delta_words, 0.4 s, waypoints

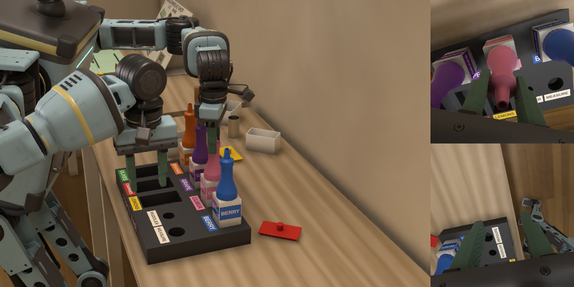R -131 538 962, 0 100 0, -95 0 -32, 45. L -7 626 1303, 1 100 0, -19 0 -98, 31. Base. Camera 829, 0 43 90, 100 1 0

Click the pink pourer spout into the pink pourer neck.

R left 1 up 1 tipaway 0 L up 2 tipaway 1 close 8 B500500500
